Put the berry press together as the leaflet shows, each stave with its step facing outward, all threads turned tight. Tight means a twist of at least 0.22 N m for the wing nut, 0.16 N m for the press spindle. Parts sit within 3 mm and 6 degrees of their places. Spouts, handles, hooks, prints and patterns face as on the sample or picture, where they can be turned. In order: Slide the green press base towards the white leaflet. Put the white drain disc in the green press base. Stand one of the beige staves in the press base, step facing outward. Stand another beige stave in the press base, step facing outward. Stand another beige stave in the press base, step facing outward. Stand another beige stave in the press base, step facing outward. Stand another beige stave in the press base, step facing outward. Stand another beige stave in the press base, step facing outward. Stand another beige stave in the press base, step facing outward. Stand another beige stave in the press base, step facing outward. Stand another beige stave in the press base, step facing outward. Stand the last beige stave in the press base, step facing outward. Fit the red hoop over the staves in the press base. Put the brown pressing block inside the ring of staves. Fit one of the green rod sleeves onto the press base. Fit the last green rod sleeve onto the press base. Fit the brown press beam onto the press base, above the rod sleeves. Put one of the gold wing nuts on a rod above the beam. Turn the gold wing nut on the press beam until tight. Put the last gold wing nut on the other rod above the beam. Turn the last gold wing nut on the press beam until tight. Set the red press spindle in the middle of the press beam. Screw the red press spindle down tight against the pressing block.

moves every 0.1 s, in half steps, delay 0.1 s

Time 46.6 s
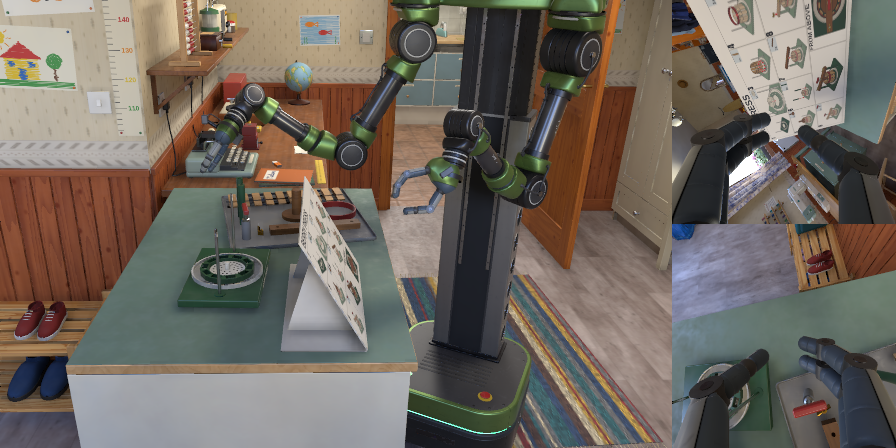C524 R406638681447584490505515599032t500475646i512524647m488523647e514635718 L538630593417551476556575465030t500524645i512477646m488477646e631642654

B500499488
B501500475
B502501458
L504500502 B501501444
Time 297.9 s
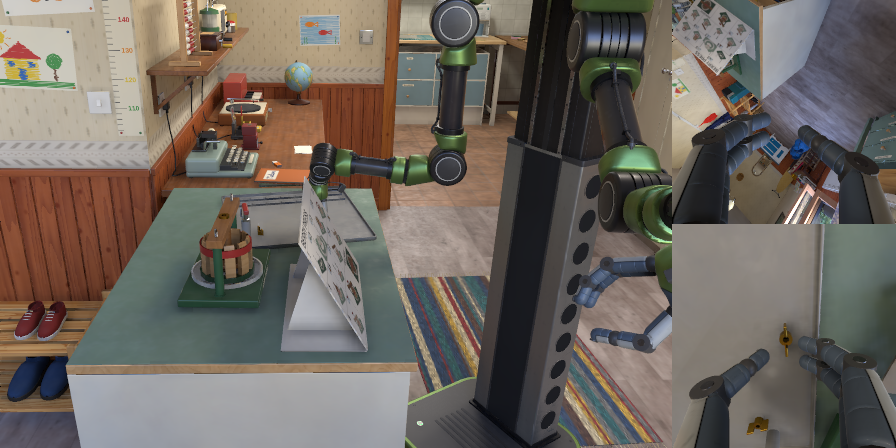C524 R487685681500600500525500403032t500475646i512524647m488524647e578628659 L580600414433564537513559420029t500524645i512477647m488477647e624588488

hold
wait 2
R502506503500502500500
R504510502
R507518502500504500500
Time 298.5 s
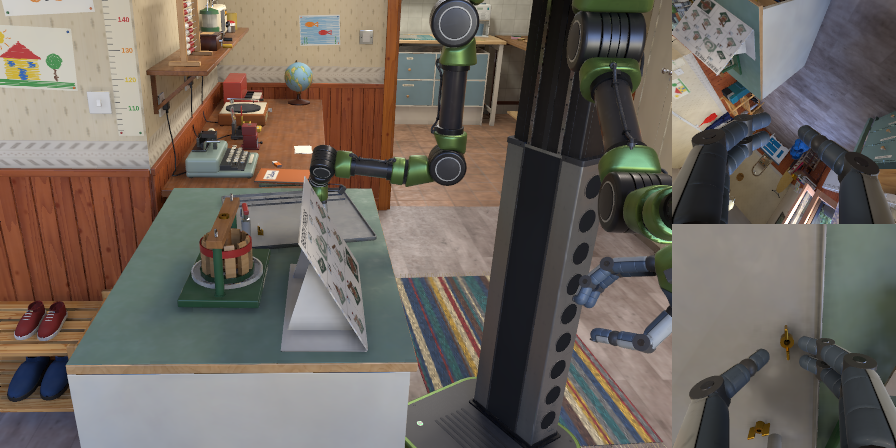C524 R487687682500600500524500403032t500475646i512524647m488524647e578628659 L580600414433564537513559420029t500524645i512477647m488477647e624588488

R507524502
R507530502
R504532502
R502526503
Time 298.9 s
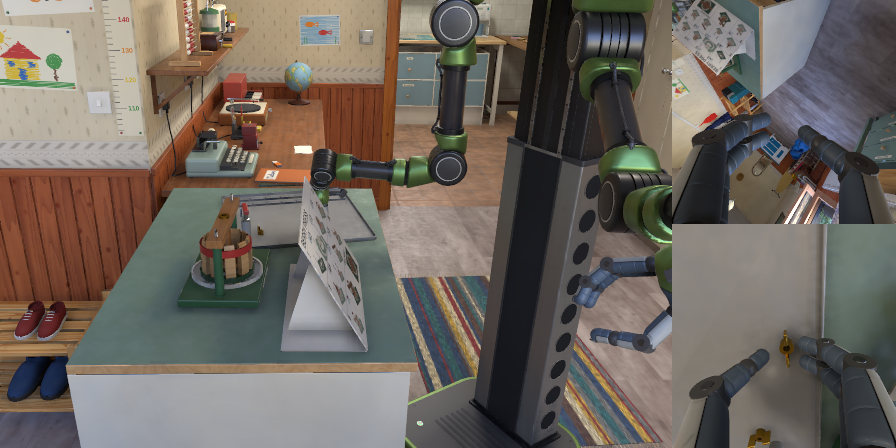C524 R488690682500600500522500403032t500475646i512524647m488524647e579628659 L580600414433564537513559420029t500524645i512477647m488477647e624588488

R500520503
hold
hold
hold
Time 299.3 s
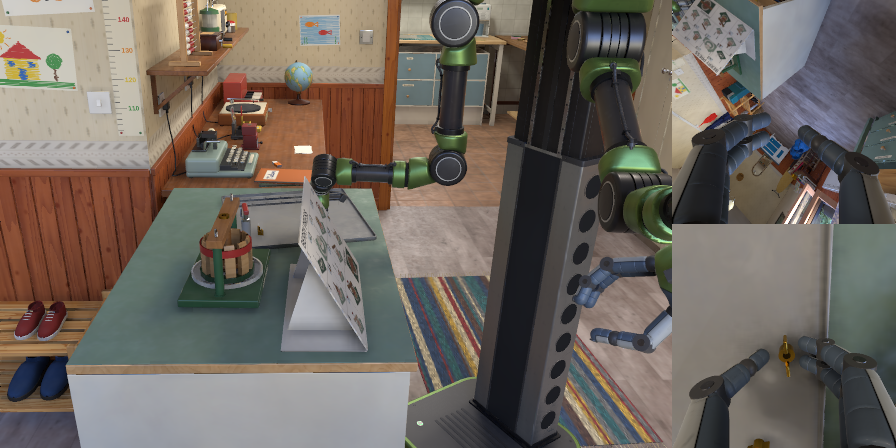C524 R488693682500600500522500403031t500475646i512524647m488524647e578628659 L580600414433564537513559420029t500524645i512477647m488477647e624588488

Rt500505500i500495500m500495500
hold
Rt500506500i500495500m500495500
Rt500506500i500495500m500495500
Rt500506500i500495500m500495500
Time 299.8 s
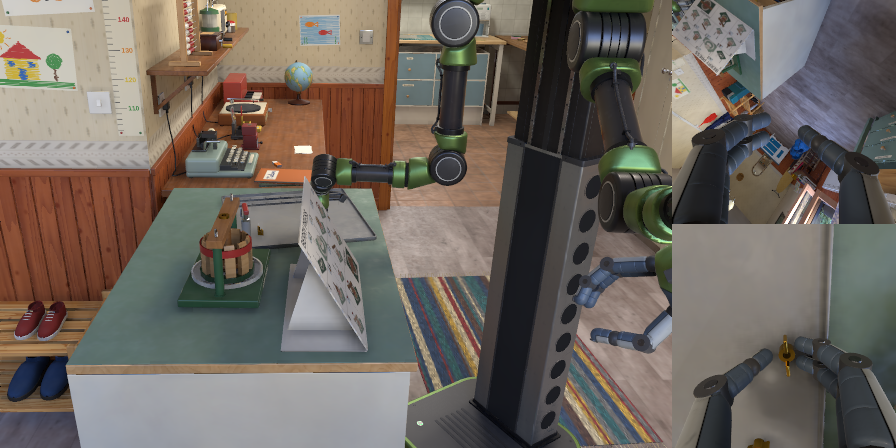C524 R488693682500600500522500403022t500480646i512519647m488519647e578628659 L580600414433564537513559420029t500524645i512477647m488477647e624588488

Rt500506500i500495500m500495500
Rt500506500i500495500m500494500
Rt500506500i500494500m500494500
Rt500501500i500499500m500494500
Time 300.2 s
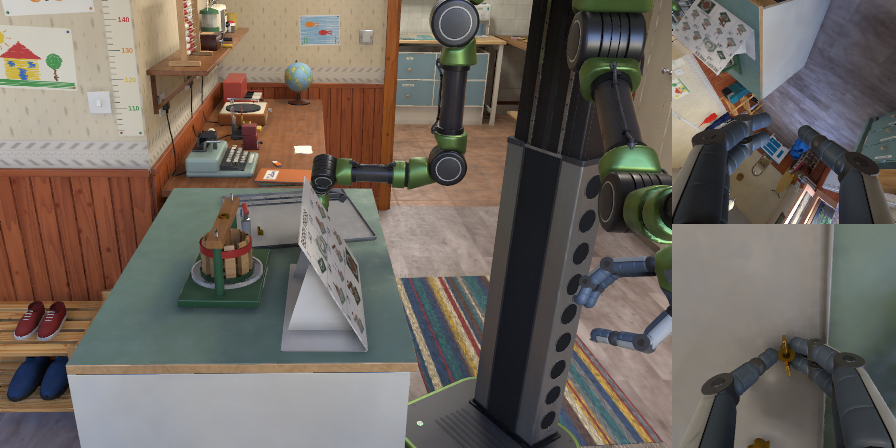C524 R488693682500600500522500403011t500486646i512514647m488514647e578628659 L580600414433564537513559420029t500524645i512477647m488477647e624588488

Rt500504498i500497498m500498498
Rt500507496i500495497m500496497
Rt500510496i500493497m500495497
Rt500508497
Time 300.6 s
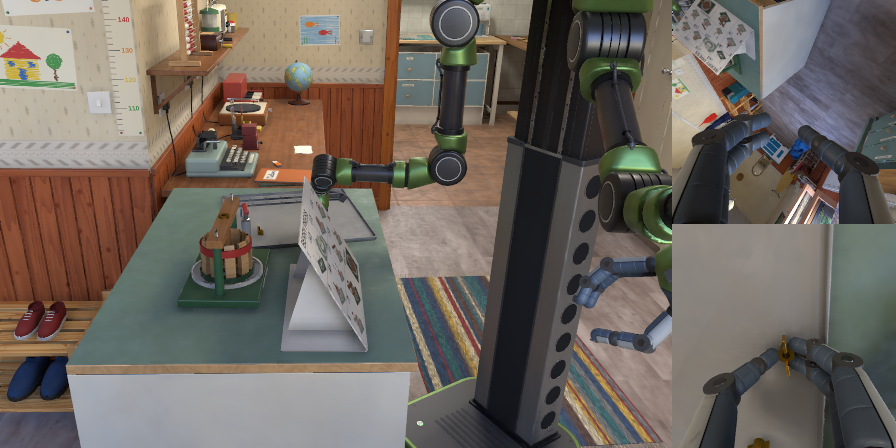C524 R488693682500600500522500403009t500487646i512514647m488512647e578628659 L580600413433564537513559420029t500524645i512477647m488477647e624588488

hold
hold
R502496503
R502488503500502500500
R501478502495508504500
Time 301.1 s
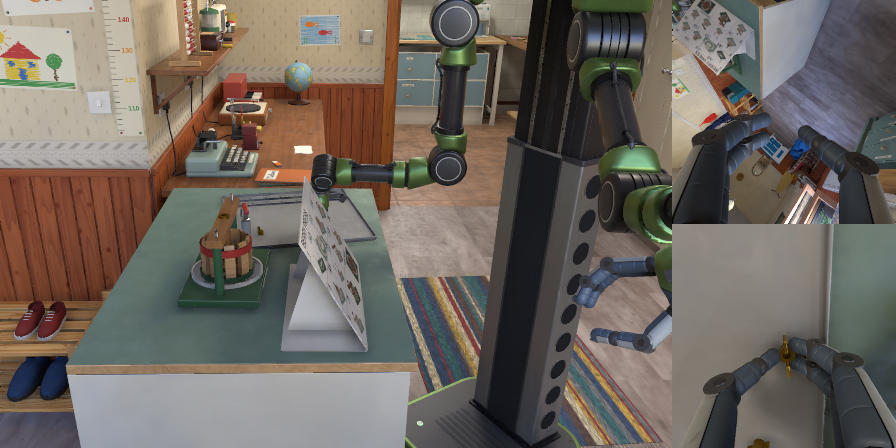C524 R489693682500600500522500403008t500488645i512513646m488512646e579628659 L580600414433564537513559420029t500524645i512477647m488477647e624588488

R500470497490518507500
R493470490482538513500
R486474485476556515500
R478480481470572517500
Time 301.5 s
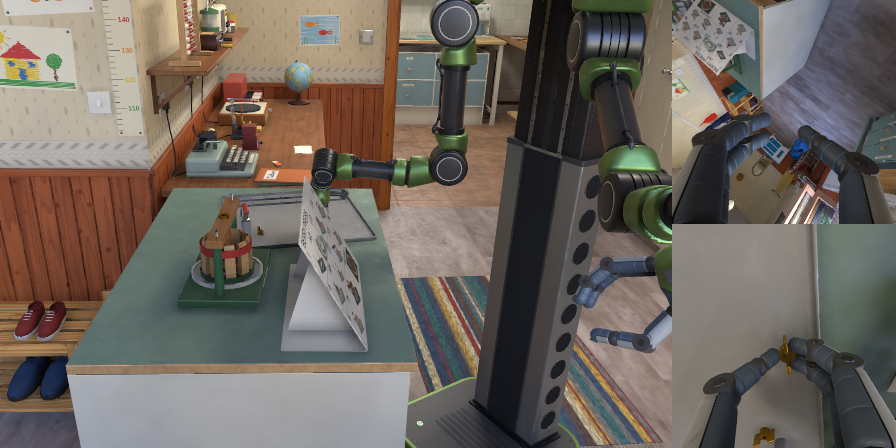C524 R488688681496600496513497401008t500488645i512513646m488512646e579628658 L580600414433564537513559420029t500524645i512477647m488477647e624588488

R471484482467580520500
R470486483467584520500
R474488485466584518500
R476488488466584518500
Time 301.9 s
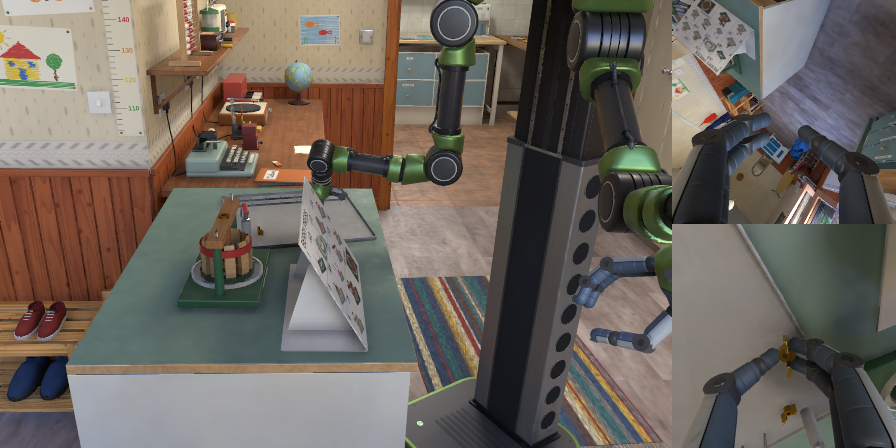C524 R484685677481597484473479406008t500488645i512513646m488512646e576628659 L580600414433564537513559420029t500524645i512477647m488477647e624588488

R476488488466586518500
R472486486468586517500
R468484484469586516500
R460478480470586513500
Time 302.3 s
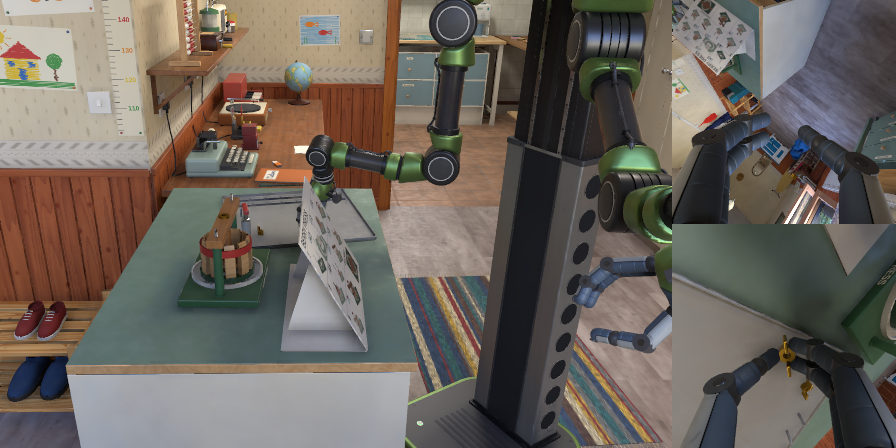C524 R479683674462590480437459435008t500488645i512513646m488512646e574628659 L580600414433564537513559420029t500524645i512477647m488477647e624588488

R452472476470588510500
R447466472469588508500
R444462472470586507500
R444460472471584504500
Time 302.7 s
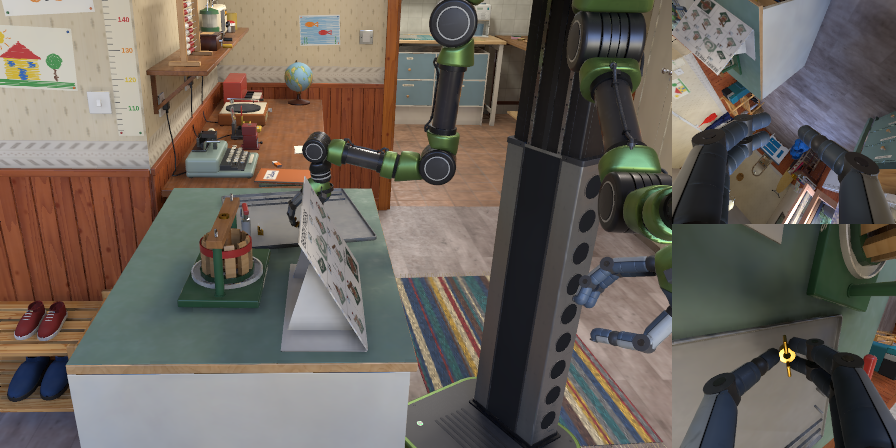C524 R470677669446584490417445486008t500488645i512513646m488512646e570628660 L580600414433564537513559420029t500524645i512477647m488477647e624588488

R444458472472584503500
R444456475471584502500
R444452475472582499500
R442446476474582495500
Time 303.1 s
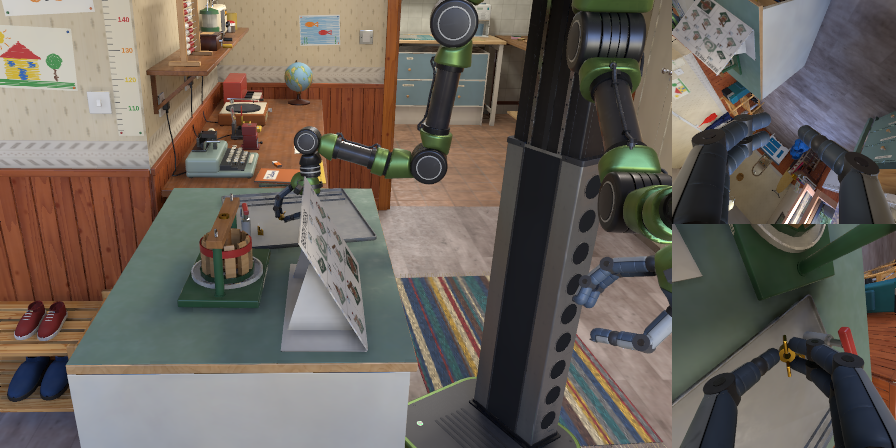C524 R462671665443582502421445528008t500488645i512513646m488512646e565628660 L580600414433564537513559420029t500524645i512477647m488477647e624588488

R439438476474580492500
R438430474473580488500
R437424472474578485500
R435420466472578483500
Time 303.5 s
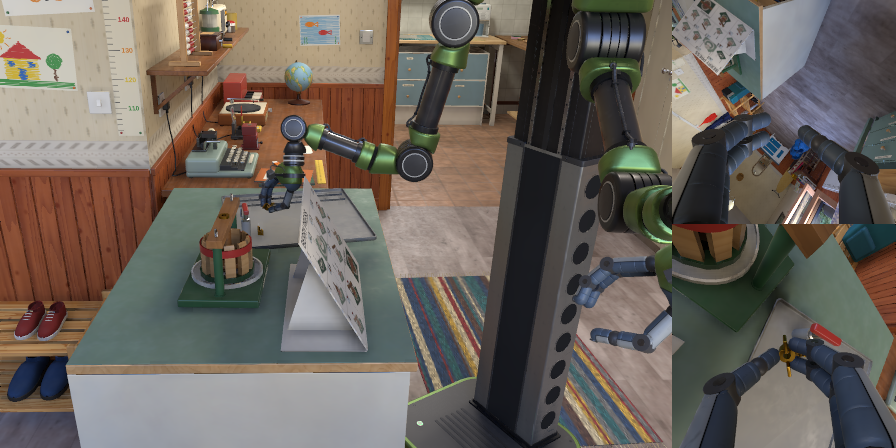C524 R451660660452586516445456571008t500488645i512513646m488512646e550625661 L580600414433564537513559420029t500524645i512477647m488477647e624588488

R434420462470578480500
R435422454468578477500
R436426448465578474500
R439436446464578469500
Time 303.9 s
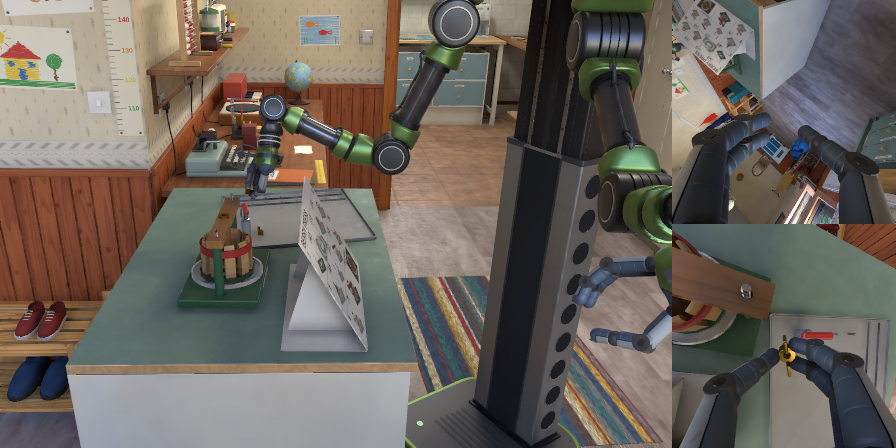C524 R440647653470594518478475594008t500488645i512513646m488512646e533618660 L580600414433564537513559420029t500524645i512477647m488477647e624588488

R442450446463574468500
R454474455466562468500
R465496466470548473500
R480512483480530483500
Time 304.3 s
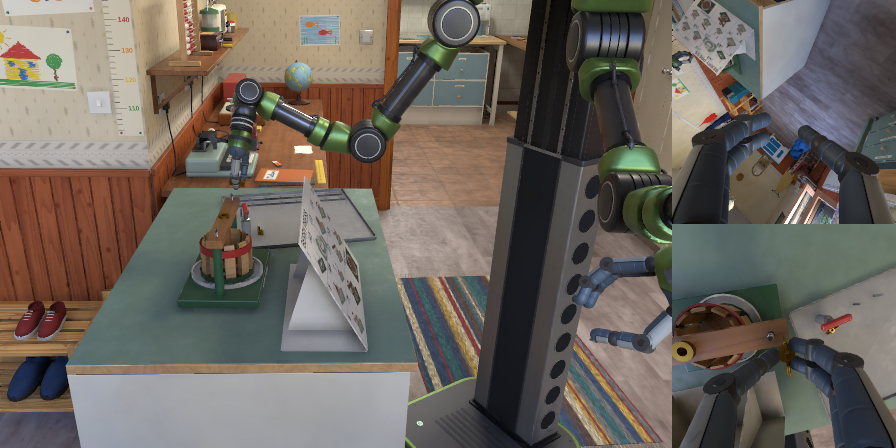C524 R432639645491599509511492599008t500488645i512513646m488512646e521612660 L580600413433564537513559420029t500524645i512477647m488477647e624588488

R491516494488514491500
hold
R500508503
hold
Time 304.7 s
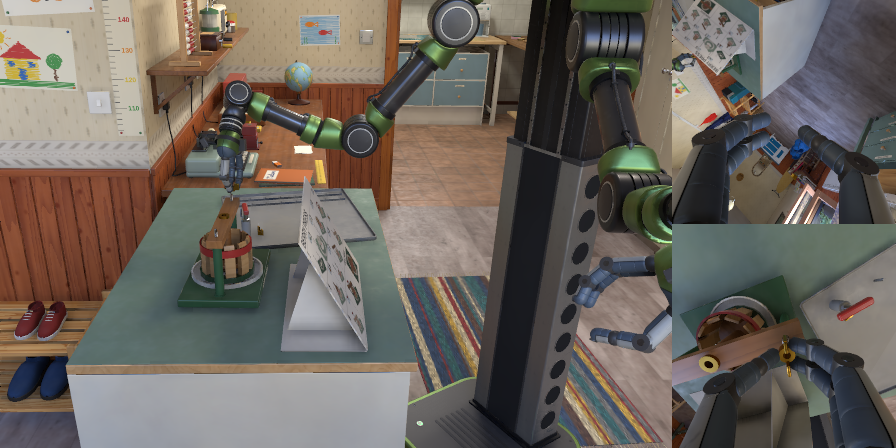C524 R430641642500600500524500597008t500488645i512513646m488512646e518609660 L580600414433564537513559420029t500524645i512477647m488477647e624588488

hold
hold
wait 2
R499502506
R496502505502500499500
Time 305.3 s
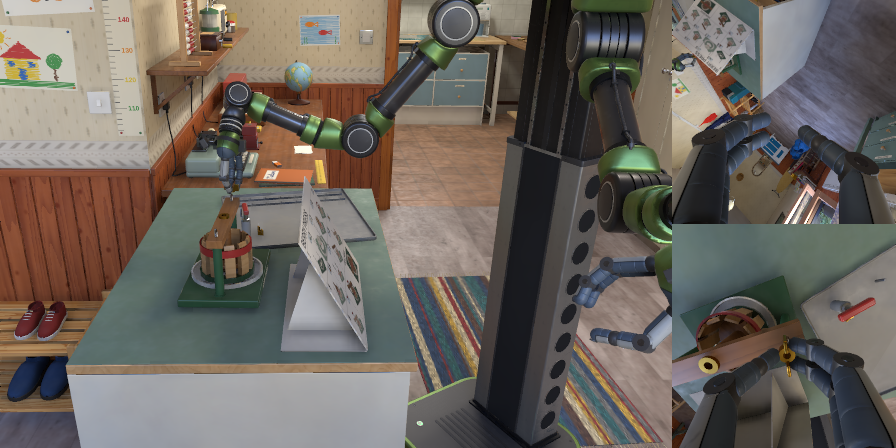C524 R429641642500600500523500597008t500488645i512513646m488512646e518609660 L580600414433564537513559420029t500524645i512477647m488477647e624588488

R495502506
R496502505
R498504504
R501506504
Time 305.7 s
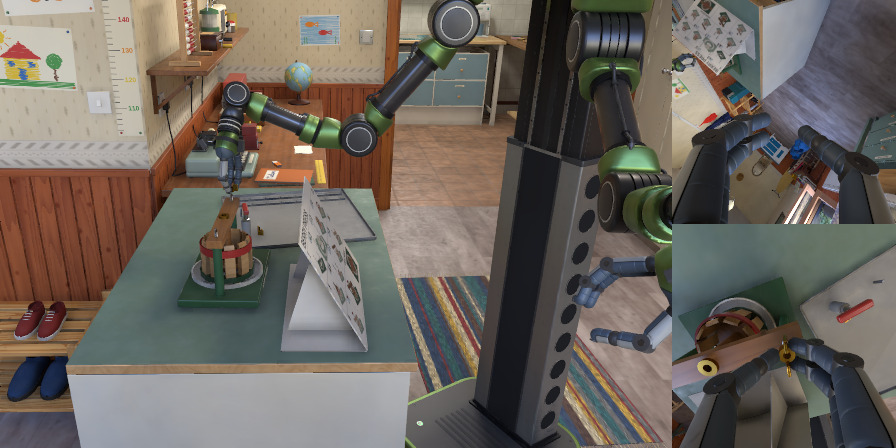C524 R429642642500600501523499597008t500488645i512513646m488512646e517609660 L580600414433564537513559420029t500524645i512477647m488477647e624588488

R501508504
R501510504
R501514504
R502514503
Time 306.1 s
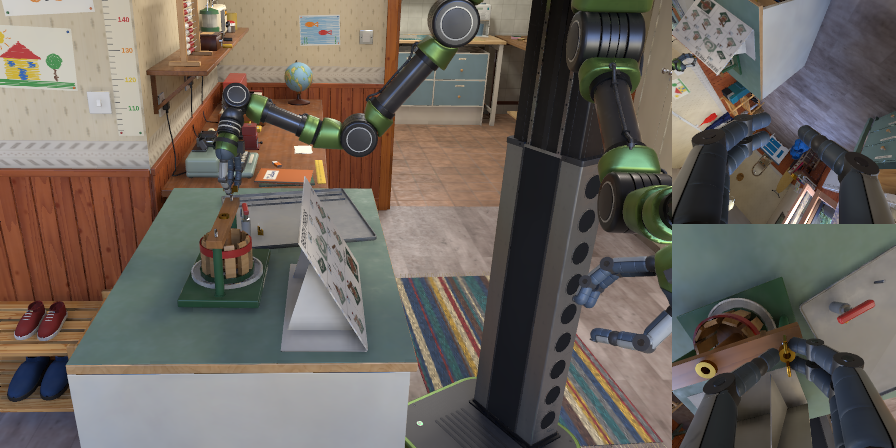C524 R428643642500600501523499597008t500488645i512513646m488512646e517609660 L580600414433564537513559420029t500524645i512477647m488477647e624588488

R502516503
R502500503
L500500507
R500500503
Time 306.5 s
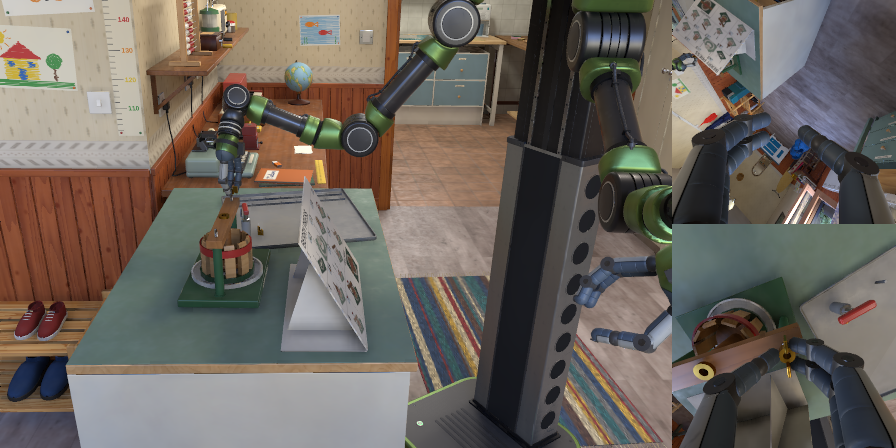C524 R429643643500600501523499597008t500488645i512513646m488512646e517609660 L580600414433564537513559420029t500524645i512477647m488477647e624588488

hold
hold
hold
R500502503
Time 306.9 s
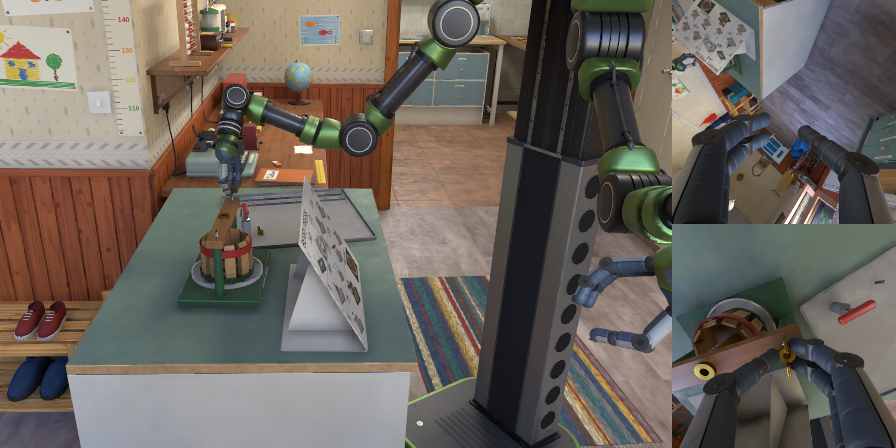C524 R428643642500600501523499597008t500488645i512513646m488512646e517609660 L580600414433564537513559420029t500524645i512477647m488477647e624589488

R498502504
R498502501 L501498504
R500504500
R504504499
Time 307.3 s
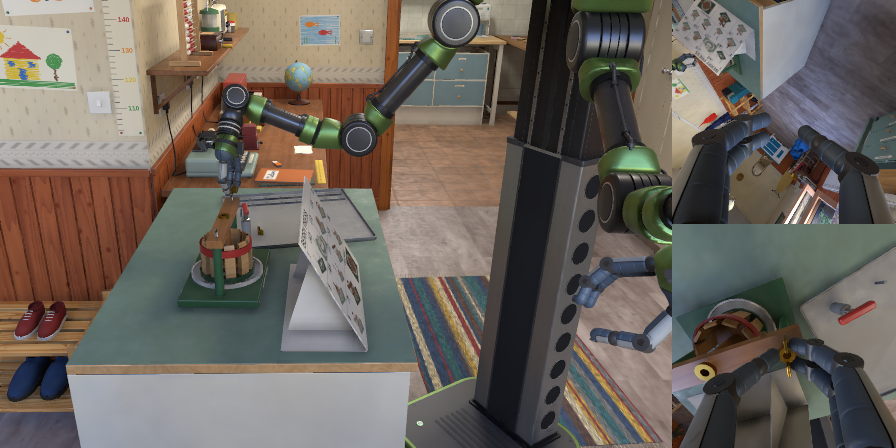C524 R428643642500600501523499597008t500488645i512513646m488512646e517608660 L580600414433564537513559420029t500524645i512477647m488477647e624589488

R507504500
R508504504
R508504507
R503504510
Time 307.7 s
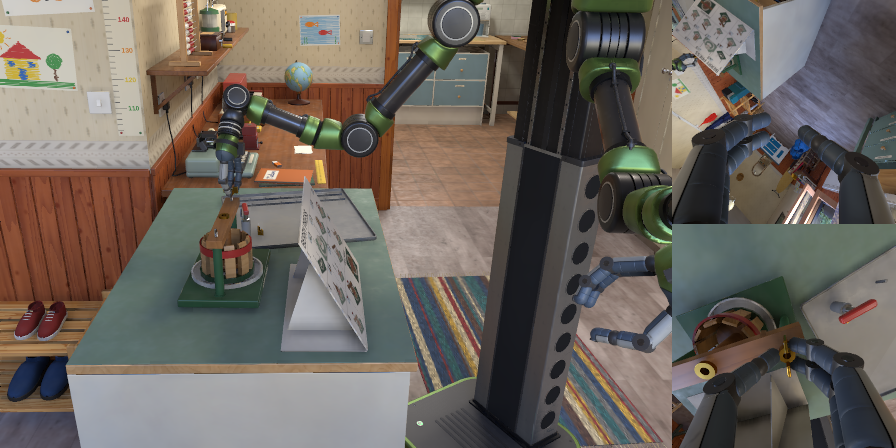C524 R429644642500600501523499597008t500488645i512513647m488512646e517609660 L580600414433564537513559420029t500524645i512477647m488477647e624588488

R498500511
R496500508
R495500506
R496502505
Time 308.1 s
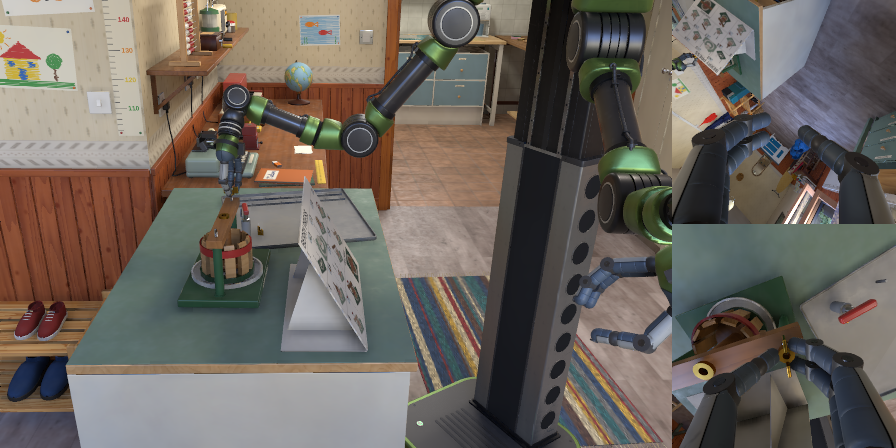C524 R429644642500600501523499597008t500487645i512513646m488512646e517609660 L580600414433564537513559420029t500524645i512477647m488477647e624589488

R500502503
hold
hold
hold
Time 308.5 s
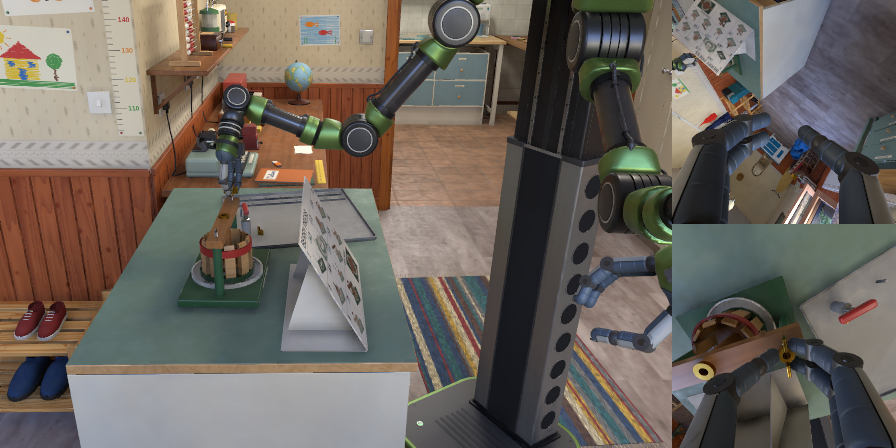C524 R429644642500600501523499597008t500487645i512513646m488512646e517609660 L580600414433564537513559420029t500524645i512477647m488477647e624589488

hold
hold
R499504506
R499506506
R499510506
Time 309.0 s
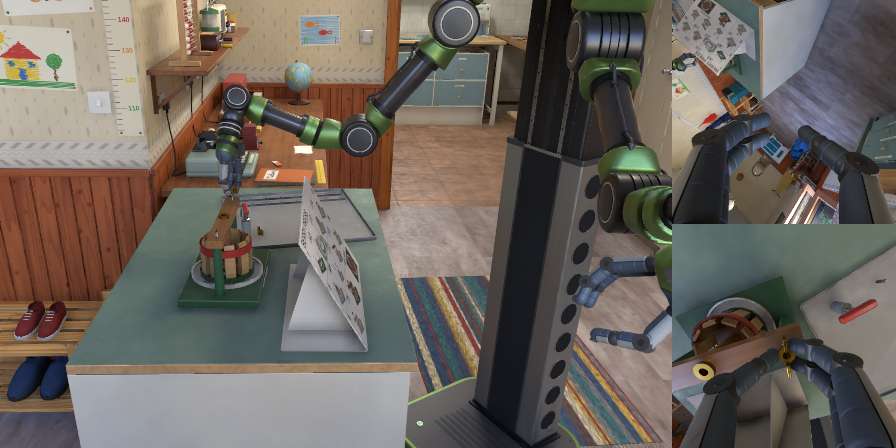C524 R429644642500600501523499597008t500487645i512513646m488512646e517609660 L580600414433564537513559420029t500524645i512477647m488477647e624589488

R501512504
R501514504
R499516506
R499516506
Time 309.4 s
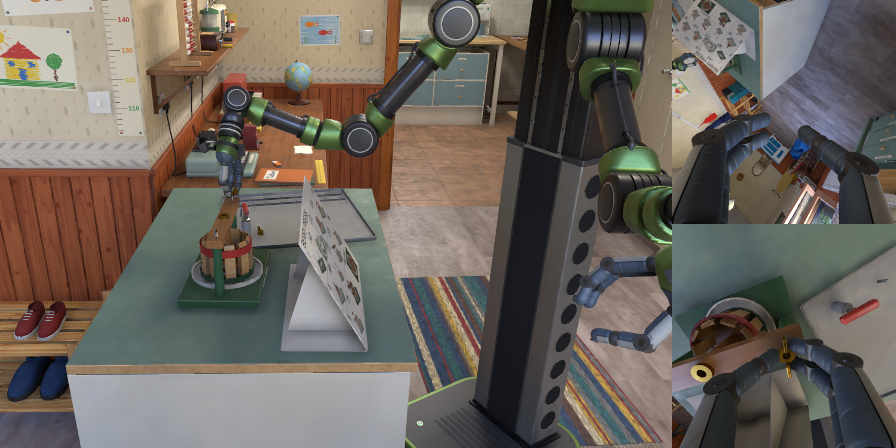C524 R429645642500600501523499597008t500487645i512513646m488512646e518609660 L580600414433564537513559420029t500524645i512477647m488477647e624589488

R499516506
R499514506
R499512506
R501502504 L500498507
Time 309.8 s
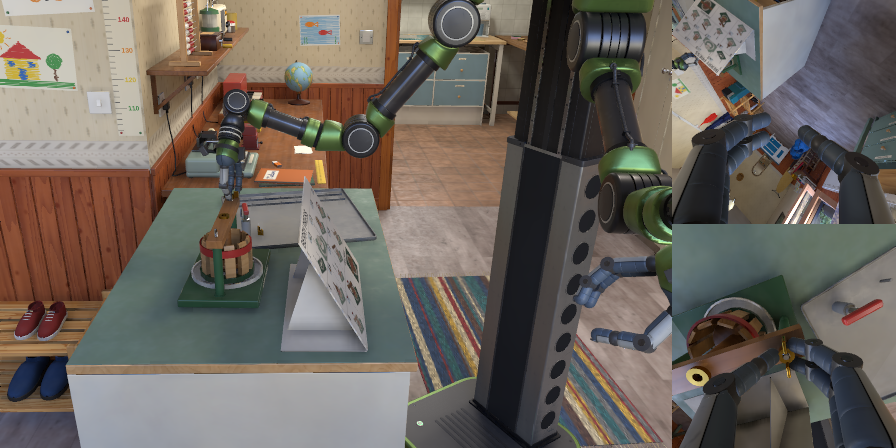C524 R429647642500600501523499597008t500487645i512512646m488512646e518609660 L580600414433564537513559420029t500524645i512477647m488477647e624589488

R499500506
hold
hold
hold
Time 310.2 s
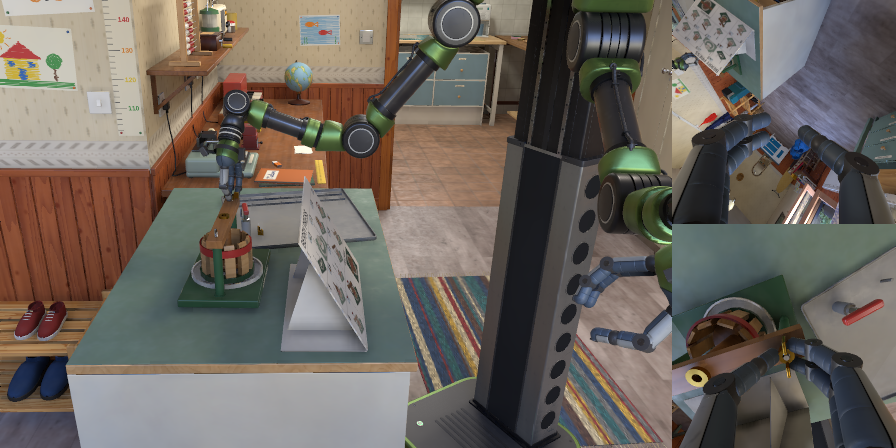C524 R429647642500600501523499597008t500487645i512512646m488512646e518609660 L580600414433564537513559420029t500524645i512477647m488477647e624589488

hold
R498502507500518500500
R498502507500534500500
R498502507500546500500
R498502507500548500500
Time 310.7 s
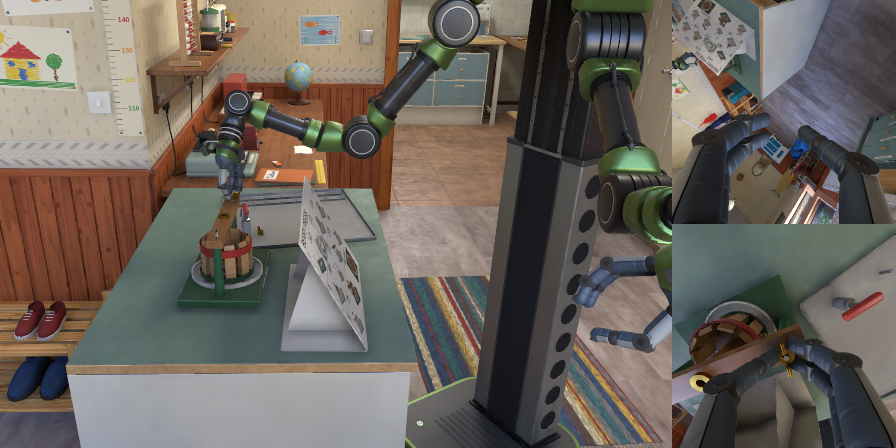C524 R429647642501600501537499593007t500487645i512511646m488512646e520611660 L580600414433564537513559420029t500524645i512477647m488477647e624589488

R499502506500536500500
hold
hold
hold
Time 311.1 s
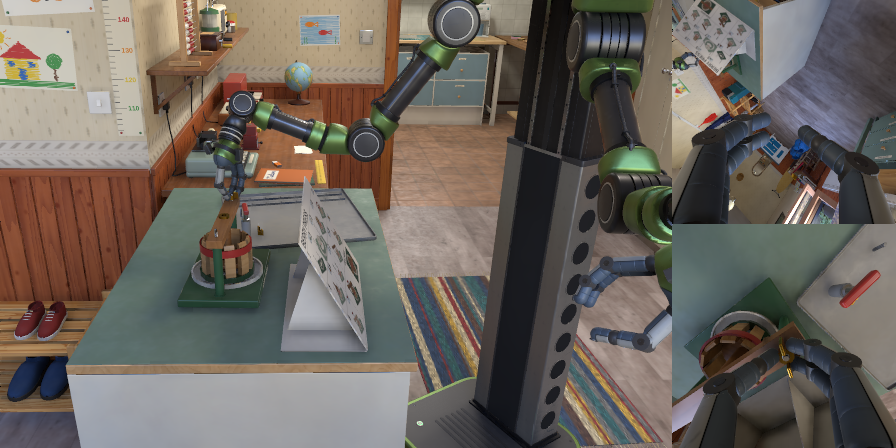C524 R428647642501600501550499586007t500487645i512511646m488513646e521612660 L580600414433564537513559420029t500524645i512477647m488477647e624589488

hold
R499500506t500506498i500498499m500495498
Rt500502500i500499500m500498500
Rt500499500i500501500m500501500
R499500506t500498500i500502500m500502500
Rt500497500i500504500m500504500
Rt500496500i500505500m500505500
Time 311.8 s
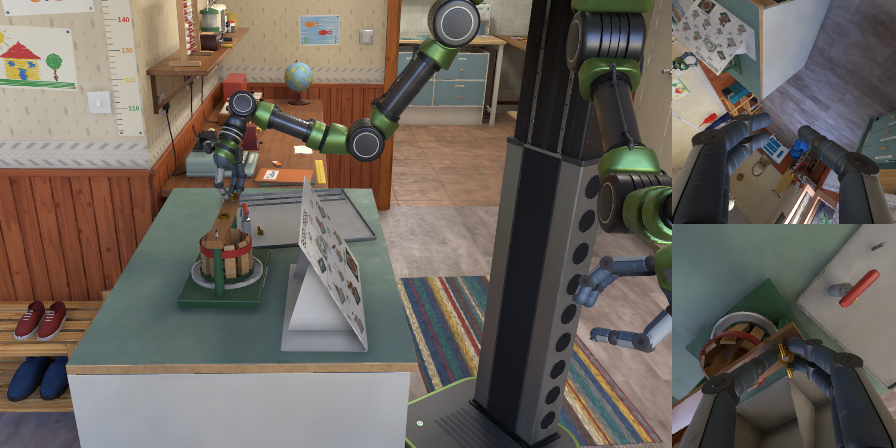C524 R428647643501600501551499586011t500485646i512512646m488514647e521612660 L580600414433564537513559420029t500524645i512477647m488477647e624589488

R500496503t500494500i500506501m500507500
R501494502i500505501m500504500
R501490502
R502490503i500502500
